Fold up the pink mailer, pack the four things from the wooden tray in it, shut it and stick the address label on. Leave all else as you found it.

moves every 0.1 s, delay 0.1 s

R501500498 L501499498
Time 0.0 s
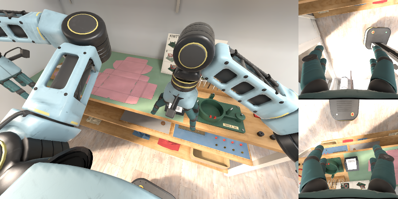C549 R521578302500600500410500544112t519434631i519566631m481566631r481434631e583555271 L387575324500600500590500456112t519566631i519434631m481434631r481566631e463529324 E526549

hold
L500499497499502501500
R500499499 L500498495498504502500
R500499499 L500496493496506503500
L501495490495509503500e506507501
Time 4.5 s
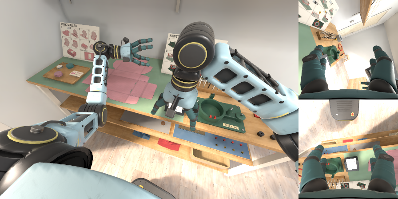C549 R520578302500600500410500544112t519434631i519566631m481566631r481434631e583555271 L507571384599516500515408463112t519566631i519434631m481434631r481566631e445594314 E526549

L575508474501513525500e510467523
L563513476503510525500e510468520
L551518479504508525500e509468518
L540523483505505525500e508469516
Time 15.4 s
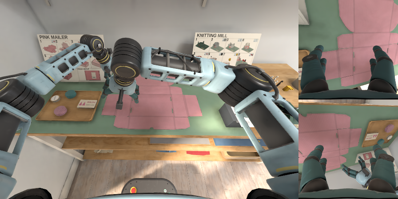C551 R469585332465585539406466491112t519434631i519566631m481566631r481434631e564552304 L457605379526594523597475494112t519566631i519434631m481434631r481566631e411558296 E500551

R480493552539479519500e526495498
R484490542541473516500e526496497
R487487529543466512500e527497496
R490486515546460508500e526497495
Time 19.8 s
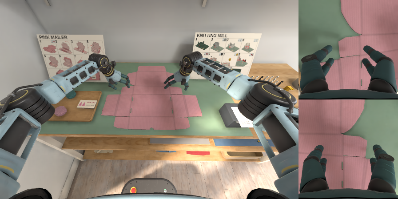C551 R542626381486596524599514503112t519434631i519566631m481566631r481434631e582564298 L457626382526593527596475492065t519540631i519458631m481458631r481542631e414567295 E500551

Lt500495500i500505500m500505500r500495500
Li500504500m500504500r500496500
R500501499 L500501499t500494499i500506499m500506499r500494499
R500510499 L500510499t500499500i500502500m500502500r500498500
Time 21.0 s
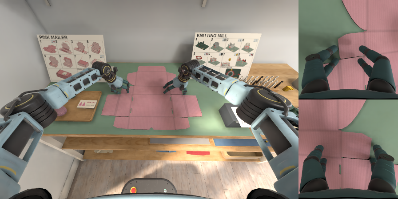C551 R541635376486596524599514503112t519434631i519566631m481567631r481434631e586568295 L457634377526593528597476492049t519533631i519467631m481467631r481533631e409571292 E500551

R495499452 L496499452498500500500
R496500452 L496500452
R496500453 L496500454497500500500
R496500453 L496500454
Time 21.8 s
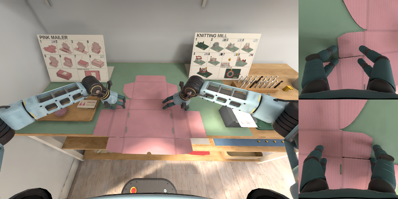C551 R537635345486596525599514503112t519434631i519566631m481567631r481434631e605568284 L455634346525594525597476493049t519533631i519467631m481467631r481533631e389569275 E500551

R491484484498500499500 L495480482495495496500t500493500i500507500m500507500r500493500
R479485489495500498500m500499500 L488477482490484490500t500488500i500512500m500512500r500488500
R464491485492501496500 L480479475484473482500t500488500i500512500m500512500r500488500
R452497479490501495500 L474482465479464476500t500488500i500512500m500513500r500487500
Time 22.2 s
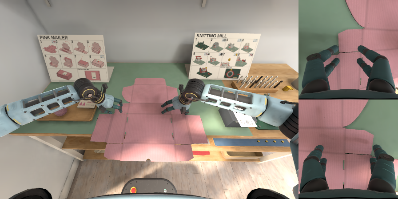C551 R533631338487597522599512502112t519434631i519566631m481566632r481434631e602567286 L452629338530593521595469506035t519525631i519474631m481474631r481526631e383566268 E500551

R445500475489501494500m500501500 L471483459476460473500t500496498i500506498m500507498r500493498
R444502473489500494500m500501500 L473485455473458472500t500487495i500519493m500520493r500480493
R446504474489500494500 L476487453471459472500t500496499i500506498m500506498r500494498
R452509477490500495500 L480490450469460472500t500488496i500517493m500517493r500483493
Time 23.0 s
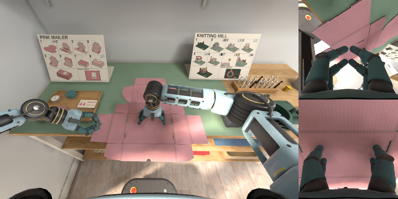C551 R503636324500600500600500499112t519434631i519566631m481566631r481434631e575573299 L439621306570571513517467593003t519511629i519492628m481492628r481508628e373547233 E500551

R501506499 L500504444468467469500
L507510446471468469500
L516518448475470469500
Rm500499500 L527526451480472469500
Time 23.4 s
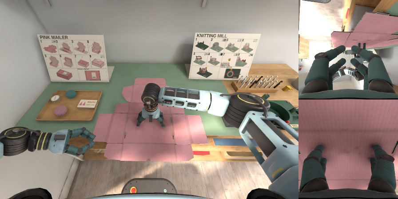C551 R502638324500600500600500499112t519434631i519566631m481567631r481434631e574573299 L440622287585547522473505596013t519515631i519485631m481486631r481514631e375543223 E500551

L536532453484474469500
L543537457488476471500
L546541462490478475500e502563561
L547542472492482482500e512573558
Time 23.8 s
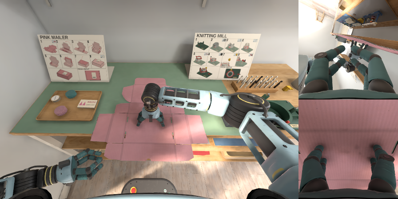C551 R502638325500600500600500499112t519434631i519566631m481567631r481434631e574573299 L453632272589519542454536581014t519515631i519485631m481485631r481515631e373557236 E500551

L549539482494485486500
Rm500498501 L550533495496489491500
Ri500499501 L550529505498494495500
L549526512
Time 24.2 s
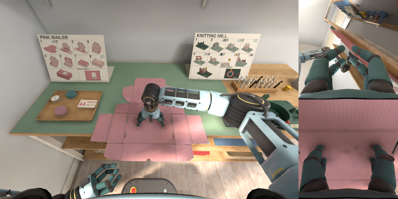C551 R502638324500600500600500499112t519434631i519567631m481567631r481434631e574573299 L469645267583507555449549571014t519515631i519485631m481485631r481515631e382581248 E500551

L545523514499499500500
Rm500498501 L531515510
hold
Ri500498500
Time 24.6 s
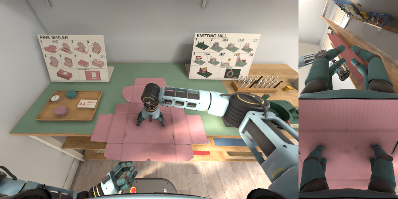C551 R502638324500600500600500499112t519434631i519566631m481567631r481434631e573573299 L482652272582506557449550570014t519515631i519485631m481485631r481515631e389591251 E500551

L501500500
Rm500498501
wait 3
L500500500
Rm500497500
hold
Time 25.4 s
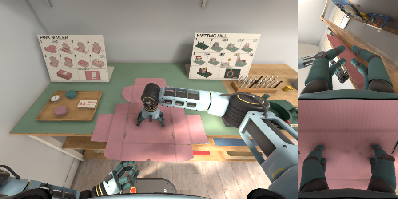C551 R502638324500600500600500499112t519434631i519566631m481566631r481434631e573573299 L483653272582507557448550569014t519515631i519485631m481485631r481515631e389591251 E500551

Rm500497501 L500500500
hold
Rr500501501
hold
R501503499t500501500 L504500506
R501504499 L509501517e505502510
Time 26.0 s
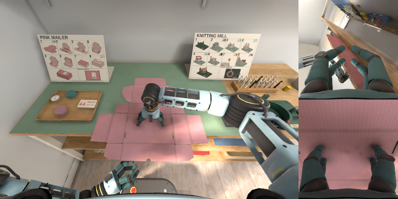C551 R502638324500600500600500499112t519434631i519566631m481566631r481434631e574573299 L483653273582507557448550569014t519515631i519485631m481485631r481515631e389591252 E500551

R501505499 L514502526e508504514
Rt500501501 L516502531e509504516
Ri500498501r500502500 L513497522
L508490507
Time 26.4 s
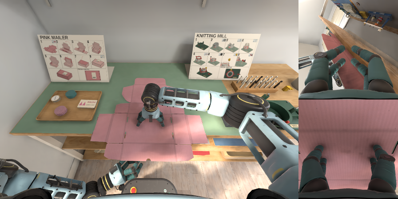C551 R502638325500600500600500499112t519434631i519566631m481566631r481434631e573573299 L487653282582506556448550570014t519515631i519485631m481485631r481515631e391593256 E500551

L503484495500500501500
L501479490
L500476491499500501500
L501472494499500501500m500499500
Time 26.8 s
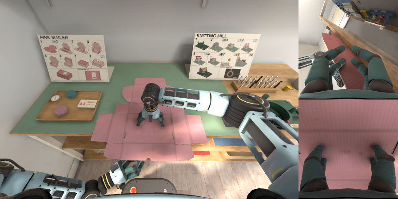C551 R502638325500600500600500499112t519434631i519567631m481566631r481434631e573573299 L488647280582508557448550569014t519515631i519485631m481486631r481515631e388590254 E500551

L501470497499501501500
Ri500498502 L501469501498501500500m500497501
Rm500496502 L500470505497502499500
Rt500501500i500497502 L501471509495502498500m500495502
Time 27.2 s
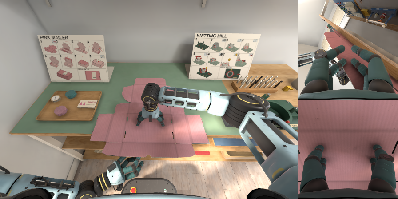C551 R502637325500600500600500499112t519434631i519567631m481567631r481434631e573573299 L488637280583511555448551568014t519515631i519485631m481488630r481515631e383583252 E500551

Ri500497501 L501473513494503498500m500494502
Rm500495502r500502501 L501475517493503497500
L501477522493504497500m500499500
L501480527493503497500m500501499
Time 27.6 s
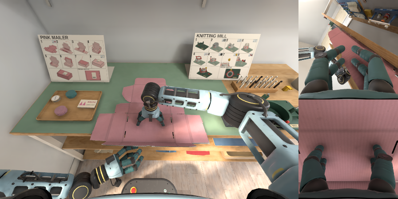C550 R502638325500600500600500499112t519434631i519566631m481567631r481434631e573573300 L488629285585513551452558565014t519515631i519485631m481483632r481514631e380577252 E500551

Rm500495502 L501485530492503498500
Rt499500500 L501490532491503501500e498487511
L501495532490503502500r500504501
L501500531490502503500
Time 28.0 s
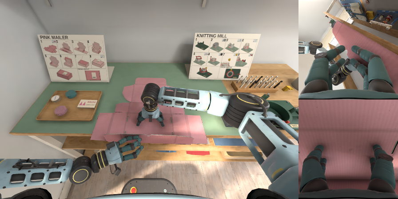C551 R502638325500600500600500499112t519434631i519566631m481566631r481433631e573573299 L488625295587518546455565560014t519515631i519485631m481485631r481513630e379572255 E500551

Ri500497500 L501504528492502503500r500504501
Rr500503501 L501506523494501503500r500504501
Rr500503502 L500505517497501502500
Rt500501501 L500504509
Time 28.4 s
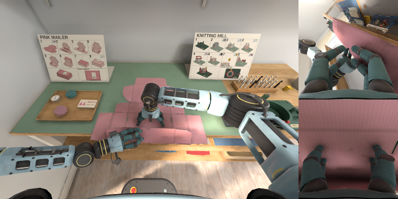C551 R502638325500600500600500499112t518433631i519566631m481566631r481433631e573573299 L488626302587523543454569556014t519515631i519485631m481485631r481515631e380571258 E500551

L500501497501500500500
Rr500504502 L500497484505499499500
Rt500502500i500498501m500497501 L500497471509499497500
L500500461512497496500
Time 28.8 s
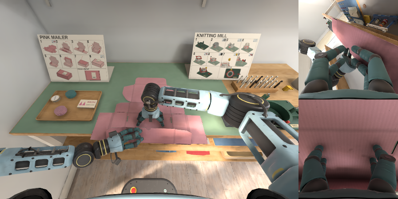C551 R502638325500600500600500499112t519433631i519566631m481566631r481433631e573573299 L488625299587521545454567558014t519515631i519485631m481485631r481516631e379571255 E500551

Rr500504501 L501506459512497497500
L501511463511497499500
Ri500498502 L501515470509497501500e505514498
L501516477507497502500r500501500
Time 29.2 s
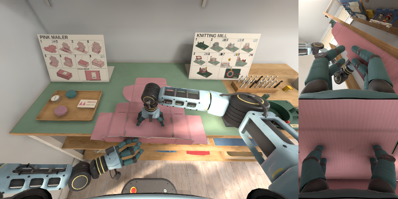C551 R502638325500600500600500499112t519434631i519566631m481566631r481434631e573573299 L488627286585513551452559565014t519515631i519485631m481485631r481516631e380575252 E500551

L501514484505498502500r500499500
Rt500501501i500497501
hold
hold
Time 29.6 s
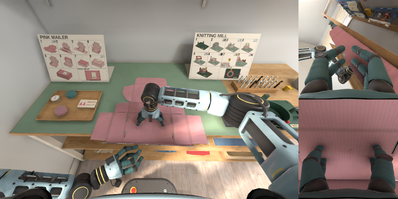C551 R502638325500600500600500499112t519434631i519566631m481566631r481434631e573573299 L488631282584512553450555567014t519515631i519485631m481485631r481516631e381578252 E500551

Rt499501501m500497501 L501500499500500500500
Ri500497501
hold
R502501498500501500500 L495499497t500508500i500493500m500493500r500507500
R501488498500504500500 L473495491t500520500i500481500m500481500r500519500
R500477498500509500500t500502500 L449491485502502502500t500522500i500478500m500478500r500522500
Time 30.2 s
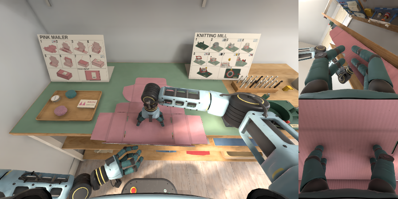C551 R502637324500600500600500498112t518434631i519566631m481565631r481434631e574573299 L487631282584511553450555567020t519518631i519482631m481482631r481518631e380576250 E500551

R497476497500519500500t500501500i500499500m500499500r500501500 L433486489505507507500
R495484496500528500500t501499499i500501499m500502499r500498499 L427483498508513512500
R495492496500533500500i500502499 L425483510511518517500
R495496497500535500500 L425484518513521521500
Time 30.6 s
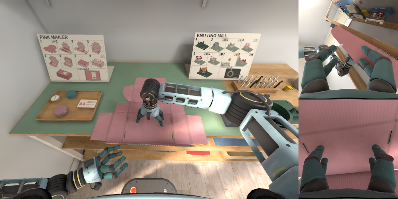C551 R501631324500600500597500474112t518435631i519564631m481564631r481436632e573571300 L465626279587516546452547575058t519538631i519463631m481463631r481537631e373554234 E500551

R495496497500536500500 L429486524515522523500
R495497497500536500500r500499500 L436486530518522523500
R494497496500536500500 L447486539522522521500
R493498496501536500500 L459486549526522519500
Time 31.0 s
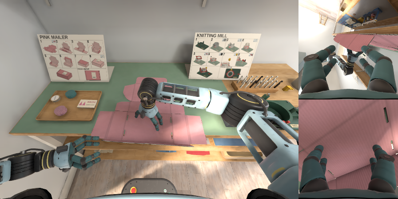C551 R499630323500600500577500436112t519434631i519565631m481565631r481434631e571573300 L441621287590533527465520592060t519538631i519462631m481462631r481538631e374544227 E500551

R490500495501536501500 L474487560531523517500
R488502494501536501500 L486489568535523515500
R485504493502536501500 L495490575538523514500
R481506491503536501500 L501490579540523512500
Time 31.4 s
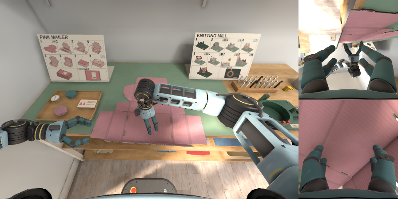C551 R495630321500600501543501410112t519434631i519565631m481565631r481434631e568575299 L432618307589543516492480598060t519538631i519462631m481462631r481538631e373552238 E500551

R479508490503536501500 L506491580542522511500
R479510490503533501500 L511492579543520508500e518531560
R486513493503523501500 L518495577546517504500e523528557
R493513495505511501500 L525497574549515500500
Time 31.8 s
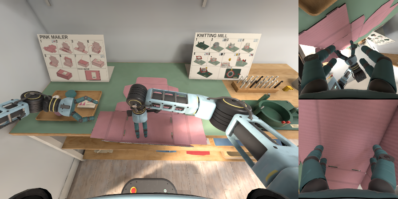C551 R488633318500600505503505400112t519434631i519565631m481566631r481434631e562579298 L433615334588545514521437575060t519538631i519462631m481462631r481538631e378563258 E500551

R499509496510503500500 L533501571551512495500
R501503495515500500500 L538506567550510492500
R501499495517500500500 L539519559541506492500
R501500495517500500500 L536529548529503493500
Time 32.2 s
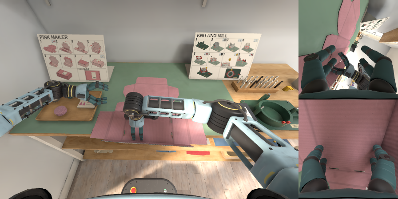C551 R487635317501599517497517402112t519434631i519566631m481566631r481434631e562579297 L443616359593529521524406525060t519538631i519462631m481462631r481538631e394576277 E500551

L526525529516501496500
L515514513
R501502499503500499500m500499501 L506504504
Ri500499501
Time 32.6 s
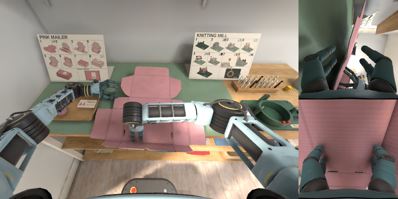C551 R486635317500596528497528404112t519434631i519567630m481567630r481434631e562579297 L451623369595520524520402506060t519538631i519462631m481462631r481538631e407582285 E500551

hold
hold
L510499501
L524499504
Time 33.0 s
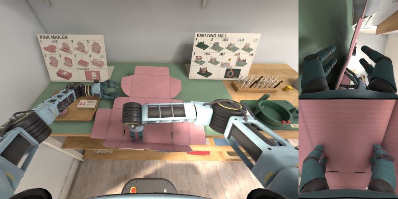C551 R486635317501596528497528404112t519434631i519566631m481567631r481434631e562579298 L451624369595521524520402505060t519538631i519462631m481462631r481538631e407582286 E500551

L537499506
L543499508
L545499508
Rm500498501 L545499508
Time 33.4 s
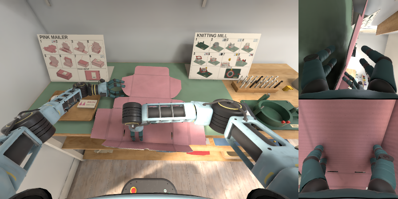C551 R486635317501596528497528404112t519434631i519566631m481567631r481434631e562579298 L463623372595520524520402506060t519538631i519462631m481462631r481538631e412583288 E500551

R501504500498500500500i500499501 L536499506
R500506501492500500500 L521499503
R499508503486500500500
R498508503484500501500i500499500 Lt500499500i500501500m500501500r500499500
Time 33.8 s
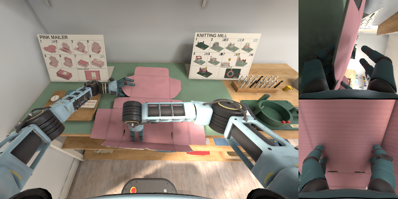C551 R486635317501597522497522403112t519434631i519566632m481566631r481434631e561580298 L474623374595521524520402506060t519538631i519462631m481462631r481538631e415583290 E500551

R498508503483500501500 L500499494505501501500t500497500i500504500m500504500r500496500
R498508503483500501500 L500498486511502502500t500494500i500510499m500510500r500491499
R498507502486500501500 L500492477520504503500t500494500i500511499m500511500r500490499
R499505501t499501501r500502500 L500484469528506504500t500492499i500512498m500514498r500488498
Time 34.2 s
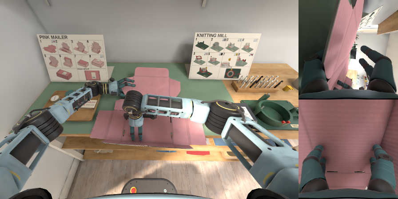C551 R485637318500600502497502400112t519433631i519566631m481566631r481433631e559580297 L474623371595520525521402498051t519534631i519467631m481464631r481533631e410585286 E500551

Rm500499500 L500480465534508505500t500491499i500512498m500516498r500488498e465500473
L500480463536508505500t500500501i500497501m500502500r500502501
Ri500501500m500501500 L500484463536509505500i500492501
Rr500501501 L500488463536509505500t500502501i500492502m500500501r500505502
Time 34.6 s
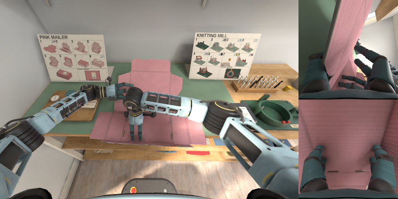C551 R485638318500600498496498400112t519434631i519565631m481565631r481434631e559580297 L474618360596517524526413458037t519528631i519475630m481470631r481525630e398585276 E500551

Rm500501500 L500490464537509505500i500494501m500502500r500503500
L499492465537509505500t500498500i500496501m500501500r500499500
L499495466537509505500t500497499i500505499m500506498r500495499
L499498467537509506500t500493498i500513497m500512497r500489497e492509476
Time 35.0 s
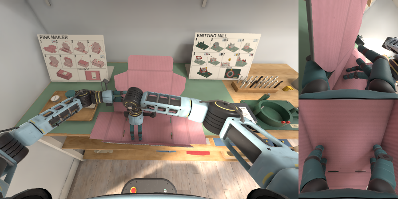C551 R485638318500600499496499400112t519434631i519566631m481566632r481434631e559580297 L473614348597513521525442423046t519529631i519466632m481466632r481529631e392586267 E500551

Rm500500499 L500500468537509505500t500488497i500522495m500521495r500481495e502523471
L502500469537509505500t500484495i500527491m500528491r500476491e524548462
Rt499500500 L499502470530507505500t500493498i500513497m500517496r500488497e534555458
L495505472518503504500t500507503i500491504m500498502r500511504e529543460
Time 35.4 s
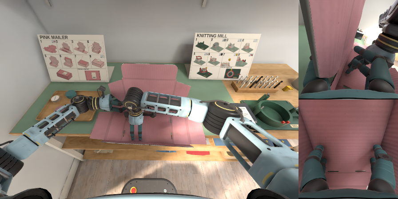C551 R485638318500600499496499400112t519434631i519567631m481566631r481434631e559581297 L474613337598510516517483403010t519515628i519489626m481482628r481509626e397599255 E500551

L494505478508501502500t500513504i500483506m500488504r500519506e517523472
Ri500499499 Lm500489503r500517505e507509485
Rt500501499 L500501503496499499500t500504501i500491502m500495501
L502499520489498498500t500501500i500495501
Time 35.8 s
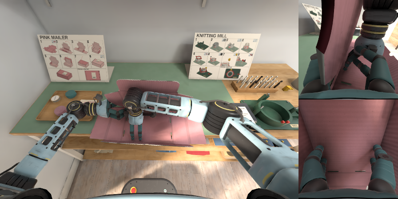C551 R485638318500600499496499400112t518434631i519566631m481566631r481434631e559581298 L472615331598511516516495401034t519526631i519476631m481470632r481524631e401605249 E500551

L503498535475495496500m500502500
L504499545460491494500i500498500m500503500
Rt499500501i500500501 L504501550448488493500m500504499
L504506552442487492500m500504499
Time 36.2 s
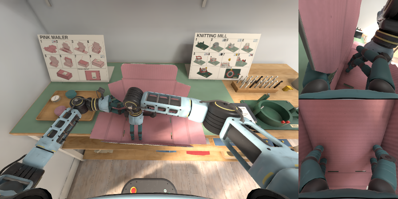C551 R485638318500600499496499400112t519434630i519566630m481566631r481434631e559581297 L473615343598511518521463409038t519526631i519472632m481470632r481526631e405603260 E500551

L503511550443487492500
L502515548447488493500i500501500m500503499
L502516541455489494500i500502500m500503499
L501515532464491496500
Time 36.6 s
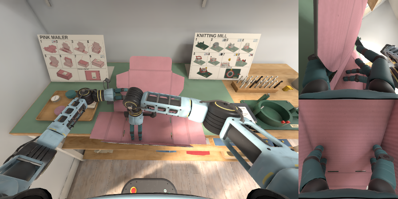C551 R485638318500600499496499400112t518434631i519566631m481566631r481434631e559581297 L473619360596515522524414454038t519526631i519472631m481473631r481526631e411598274 E500551

Rt500501501 L501512521476493498500m500501500
Ri500501500
Lm500499500
L500500501
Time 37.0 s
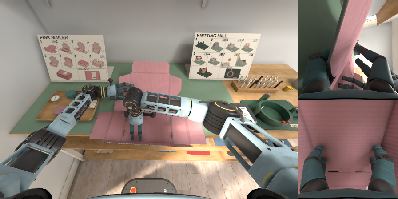C551 R485638318500600499496499400112t518434631i519566631m481566631r481434631e559580297 L473623367595518524523405480037t519526631i519474631m481474631r481526631e415596279 E500551

Rt500501500
hold
R500502499 L496500499t500502500i500498500m500498500r500502500
R498499499500500500500 L478500497
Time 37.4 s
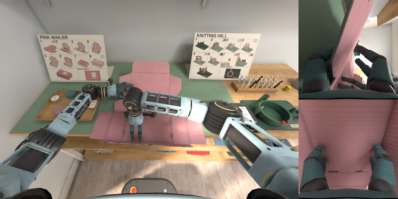C551 R485638318500600499496499400112t518434631i519567631m481566631r481434631e559580297 L473623367595518524523405481037t519527631i519474631m481473631r481526631e414596279 E500551

R496496498501501500500i500499499 L458500494501500501500
R496495493501501500500i500499500 L446501488504501504500
R497496489 L444502482510503509500
R500498486500499500500t500499500r500499500 L449504473518506517500
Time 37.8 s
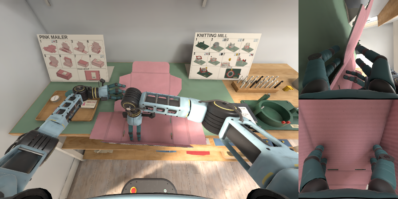C551 R484637316500600500495500400112t518435631i519566631m481566631r481435631e558580297 L457623363594522525527407476040t519528631i519472631m481472631r481528631e407594275 E500551

R501500487500498500500 L457507466523507522500
R501500488500497500500 L472511462522507520500
R501500489500497500500 L485512464516505515500
R501500492m500500501 L495509475509503508500
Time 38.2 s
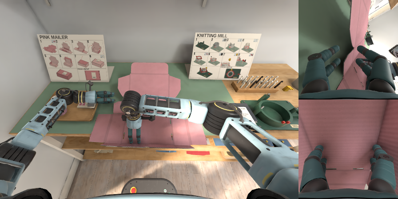C551 R484637312500600501498501400112t518433631i519565631m481566631r481434631e559581297 L445627352589537526545424453040t519528631i519472631m481472631r481528631e395593263 E500551

hold
L501501495501501501500
hold
hold
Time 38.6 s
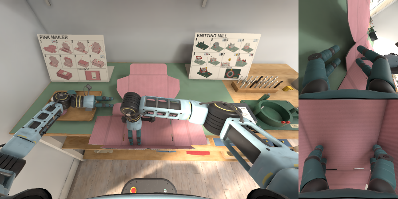C551 R484637312500600500499500400112t518433631i519565631m481566631r481434631e559581297 L445629349588539526547427450040t519528631i519472631m481472631r481528631e393593259 E500551

L501499499
hold
hold
R502500500
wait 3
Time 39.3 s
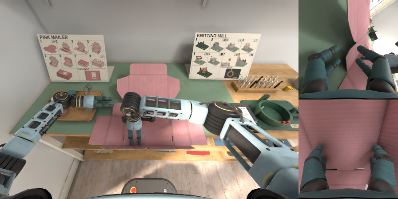C551 R484637312500600500499500400112t518433631i519565631m481566632r481434631e559581297 L445629349589539526547427450040t519528631i519472631m481472631r481528631e393593260 E500551

R515495507t500508500i500493500m500493500r500508500
R530492516500499500500t500512500i500489500m500488500r500512500
R543493521i500489499m500489499
R549497521t500510499i500490499m500491499r500510499
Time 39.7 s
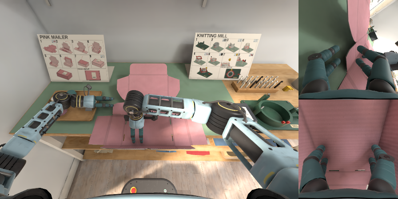C551 R490635315500600500499500400100t518443632i519558632m481558632r481442632e567580297 L445629349589539526546427450040t519528631i519472631m481472631r481528631e394593260 E500551

R552501516t500501500i500498500m500498500r500503500
R550504510t500508500i500488501m500489501r500512501
R536504505t500504500i500496500m500496500r500504500
hold
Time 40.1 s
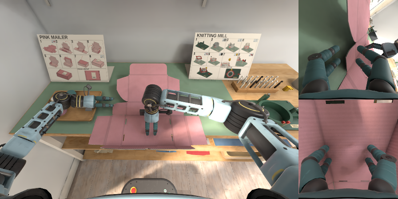C551 R507636321500600500500500400084t518450631i519549632m481550632r481451632e580579294 L445629349589539526546427450040t519528631i519472631m481472631r481528631e393593260 E500551

R506501500t500505500i500494500m500494500r500506500
Rt500515500i500478499m500479499r500522499
Rt500499500i500501500m500500499r500499500
R501500499500499500500m500505499r500494499
